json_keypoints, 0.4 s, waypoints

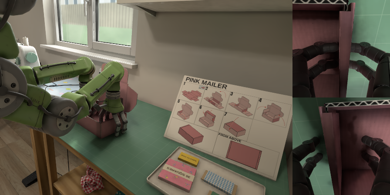R 456 -68 18, 0 -2 -100, 0 100 -2, 78, tips 19 -48 146, 18 46 146, -18 50 146, -18 -48 147. L 455 132 9, 1 0 -100, -1 100 0, 11, tips 19 14 128, 18 -13 128, -18 -12 129, -18 14 130. Base. Camera 9 -584 417, 75 57 -33, 63 -77 9
{"right": {"points": [456.2, -66.4, 138.0, 456.4, -117.4, 18.9, 456.1, -19.4, 17.2], "thumb": [18.7, -47.7, 146.4], "index": [18.4, 46.4, 146.4], "middle": [-18.4, 50.5, 146.3], "ring": [-18.4, -48.2, 146.8]}, "left": {"points": [454.2, 132.0, 128.9, 454.9, 147.8, 8.9, 455.2, 116.9, 8.8], "thumb": [19.0, 14.3, 127.9], "index": [18.4, -12.6, 128.1], "middle": [-18.4, -12.4, 128.5], "ring": [-18.4, 14.2, 129.7]}, "base": [0.0, 0.0, 0.000]}

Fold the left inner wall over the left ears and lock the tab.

{"right": {"points": [453.1, -63.2, 123.9, 452.4, -124.8, 7.5, 452.1, -16.5, 0.7], "thumb": [18.7, -47.4, 146.6], "index": [18.4, 56.6, 147.3], "middle": [-18.4, 42.2, 146.9], "ring": [-18.4, -47.8, 147.1]}, "left": {"points": [455.3, 132.2, 183.2, 455.7, 150.6, 63.3, 455.9, 114.3, 63.2], "thumb": [19.0, 16.5, 127.9], "index": [18.4, -15.5, 128.3], "middle": [-18.4, -16.0, 129.0], "ring": [-18.4, 16.7, 129.1]}, "base": [-0.1, 0.1, 0.000]}
